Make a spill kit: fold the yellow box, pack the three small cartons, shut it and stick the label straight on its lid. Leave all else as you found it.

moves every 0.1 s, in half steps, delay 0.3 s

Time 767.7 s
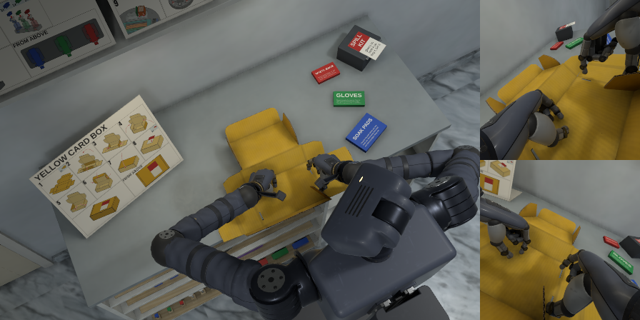C565 R527907419476596489459501591047t513504624i515589626m506543574r490540567l478539560e631856407 L494915414526596496484501401006t515468624i516438625m507456575r490460566l478461560e426830344

R547460557e550450524 Lt496516502
R549460573500500500500t500499500e551444528
R540474581t499499500e542448525
R529494587e528456522
R514506593
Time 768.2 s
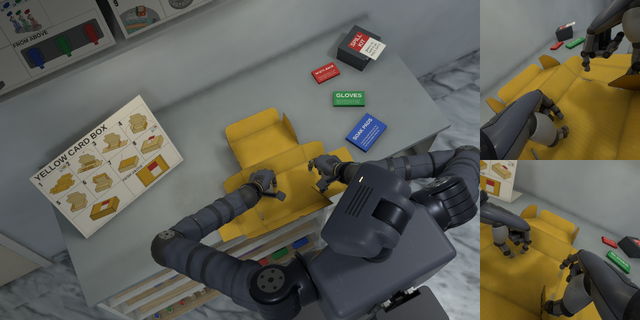C565 R530903420476596489460500592046t516505624i515589626m506543574r490540567l478539560e632856407 L494916414526596497484501401006t515468624i516438625m507456575r490460566l478461560e426830344

R498510595
R490522574
R492544535
R500554496
R511546468
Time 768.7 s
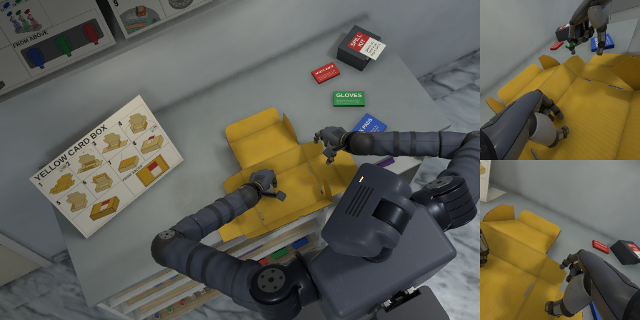C565 R535902444476596489460500592046t515504624i515589626m506543574r490540567l478539560e637846413 L494916414526596497484501401006t515468624i516438625m507456575r490460566l478461560e426830343

R513518450
R506482438
R489468431i500498500e503504492 Lt497514502
R462468435m500500501e479516502
R440480448e452532503 Lt498513502
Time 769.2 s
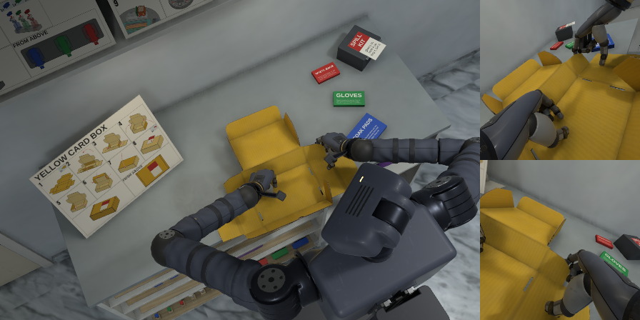C565 R537910440476596490460500592047t515504624i515591625m506543574r490540567l478539560e637850410 L494915414526596496484501401007t515469624i516438625m507456575r490460566l478461560e426830344

R427496466e433542504
R424514486e429540504 Le503510497
R429528506e430532503
R447526514 Lt497513502
R476514509
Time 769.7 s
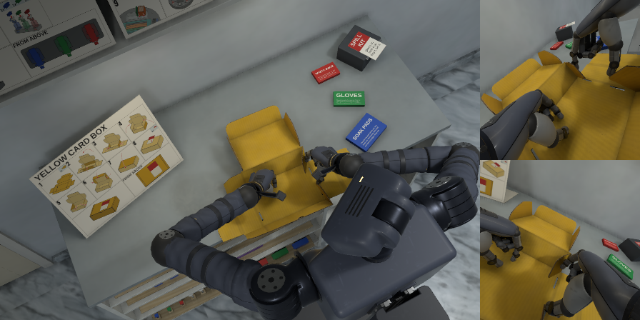C565 R524906426476596489460500592047t515504624i515589625m506543575r490540567l478539560e629856409 L494916414526596496484501401006t515468624i516438625m507456575r490460566l478461560e426830344

R502486495
R523448476
R537428469502496499500i500501500 Lt497512502
R546432474504490499500
R539452485504488499500
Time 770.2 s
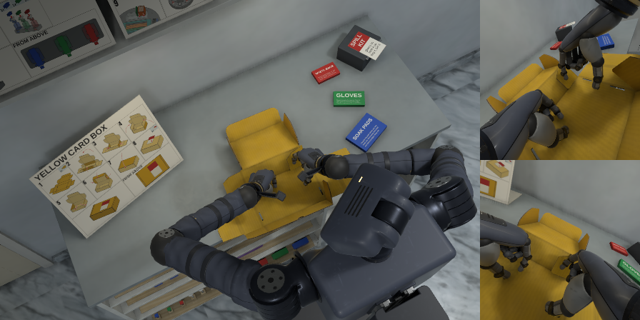C565 R517907426476597489460500592046t515504624i515588625m506543575r490540567l478539560e619860410 L494916414526596496484501401006t515468624i516438625m507456575r490460566l478461560e426829344

R519478495
R503496501500498500500
hold
hold
Lt497512503
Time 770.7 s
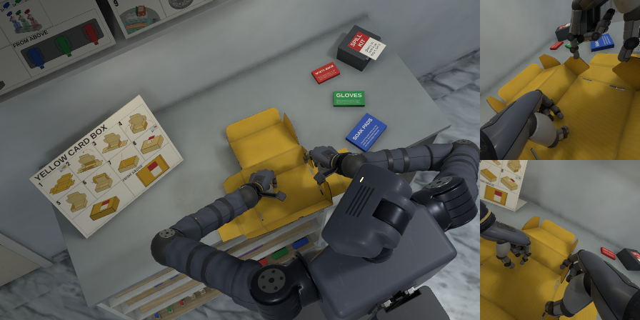C565 R526894421477597490454498589046t515504624i515589625m506543575r490540567l478539560e629854411 L494916414526596496484501401006t515468624i516438625m507456575r490460566l478461560e426829344

hold
hold
R525494510506486500500e537468507 Lt497512502
R551490517513472499500e571440507
R565488518513468499500e581428499
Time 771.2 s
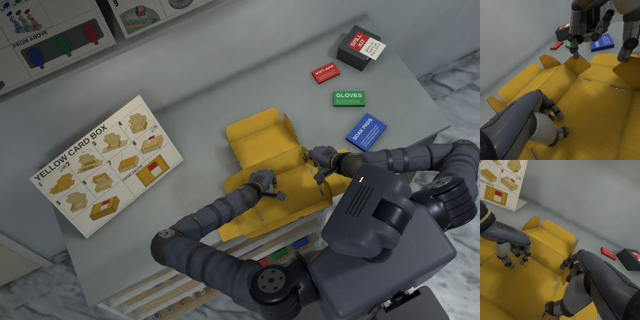C565 R526894421477597490454498589046t515504624i515589625m506543575r490540567l478539560e629854411 L494915414526596496484501401006t515468625i516438625m507456575r490460566l478461560e426829344

R564488516513468499500e576426492
R560494516515468501500 Lt496512501
R555502515517468504500
R550516513516472509500
R547526512518474513500
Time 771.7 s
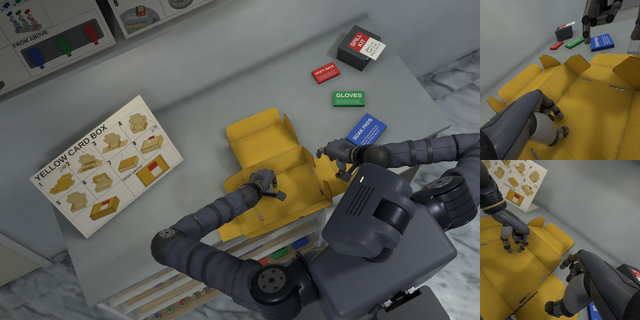C565 R540891425479598496433489574047t515504624i515589625m506543575r490540567l478539560e645840411 L494915414526596496484501401006t515468625i516438625m507456575r490460566l478461560e426829344

R547534510519474516500
R541538508519476516500
R534536504516480515500 Lt497512502
R527530503514482514500
R526530501513480512500
